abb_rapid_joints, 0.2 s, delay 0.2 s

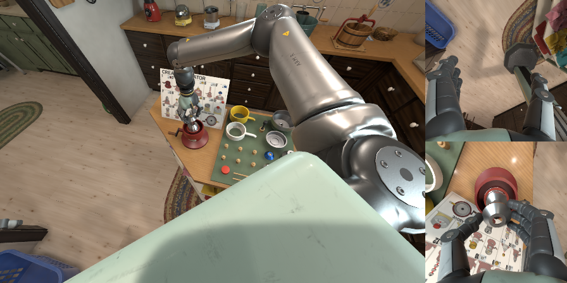R joints 102 24 -119 79 -68 15 58, 608 -177 191, -1 1 -100, 4 100 1, 49, tips 0 -32 145, 23 27 146, 0 34 147, -23 28 146. L joints 5 139 -14 131 -50 32 -136, 349 439 364, 0 0 -100, 0 -100 0, 126, tips 0 76 145, 23 -74 147, 0 -74 147, -23 -74 147. Torso joints 827. Base. Head -29 57. Camera 117 -31 740, 47 -26 -84, -48 -88 0
T_ROB_R: MoveAbsJ [101.7,24.1,-118.6,79.4,-68.2,15.2,58.0], vmax, fine, tool0;
T_ROB_R: g_MoveTo 48.8;
T_ROB_R: Set_thumb [0.0,-32.4,144.5];
T_ROB_R: Set_index [23.0,27.5,146.0];
T_ROB_R: Set_middle [0.0,34.2,146.9];
T_ROB_R: Set_ring [-23.0,27.7,145.8];
T_ROB_L: MoveAbsJ [5.4,139.1,-14.2,130.7,-50.3,31.7,-136.5], vmax, fine, tool0;
T_ROB_L: g_MoveTo 126.1;
T_ROB_L: Set_thumb [0.0,75.7,144.9];
T_ROB_L: Set_index [23.0,-74.1,146.5];
T_ROB_L: Set_middle [0.0,-74.1,146.5];
T_ROB_L: Set_ring [-23.0,-74.1,146.5];
Set_torso [826.8];
Set_base [0.0,0.0,0.0];
Set_head [-28.6,57.3];

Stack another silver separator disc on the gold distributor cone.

T_ROB_R: MoveAbsJ [101.2,24.2,-118.6,79.4,-67.6,14.6,58.0], vmax, fine, tool0;
T_ROB_R: g_MoveTo 34.1;
T_ROB_R: Set_thumb [0.0,-26.5,143.6];
T_ROB_R: Set_index [23.0,27.0,146.0];
T_ROB_R: Set_middle [0.0,24.8,145.6];
T_ROB_R: Set_ring [-23.0,26.8,145.6];
T_ROB_L: MoveAbsJ [5.3,139.1,-14.2,130.6,-50.2,31.7,-136.5], vmax, fine, tool0;
Set_base [0.0,-0.1,0.0];
